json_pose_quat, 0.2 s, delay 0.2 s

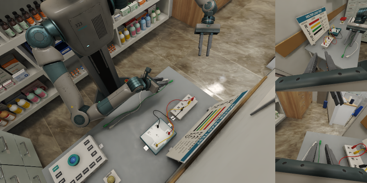R 502 175 84, 8 78 -62, 100 -6 5, 34. L 586 421 198, 50 -65 -57, -79 -61 0, 32. Base. Camera 840 -233 874, -44 26 -86, 66 74 -11
{"right": {"position": [0.502, 0.175, 0.084], "rotation": [0.281, -0.648, -0.626, -0.330], "gripper": 0.034}, "left": {"position": [0.586, 0.421, 0.198], "rotation": [0.204, 0.796, -0.391, 0.414], "gripper": 0.032}, "base": [0.000, 0.000, 0.000]}

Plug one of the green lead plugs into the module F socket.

{"right": {"position": [0.502, 0.195, 0.054], "rotation": [0.302, -0.662, -0.597, -0.338]}, "left": {"position": [0.586, 0.422, 0.198]}}
